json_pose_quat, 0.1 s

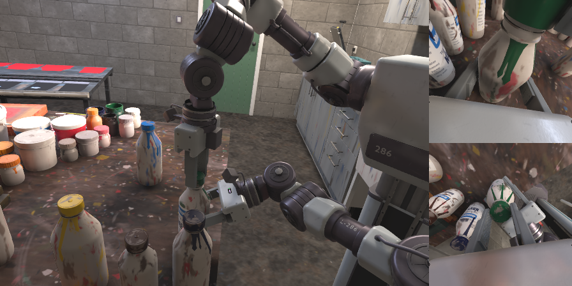R 491 -281 166, -1 0 -100, -90 -43 1, 37. L 506 -291 71, 76 -51 -39, -56 -83 0, 68. Camera 792 103 497, -60 -67 -44, -77 64 7
{"right": {"position": [0.491, -0.281, 0.166], "rotation": [0.003, 0.845, -0.535, -0.002], "gripper": 0.037}, "left": {"position": [0.506, -0.291, 0.071], "rotation": [0.160, 0.799, -0.243, 0.527], "gripper": 0.068}}

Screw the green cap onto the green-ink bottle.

{"right": {"position": [0.491, -0.281, 0.161], "rotation": [0.003, 0.836, -0.549, -0.002], "gripper": 0.025}, "left": {"rotation": [0.159, 0.798, -0.243, 0.528], "gripper": 0.055}}
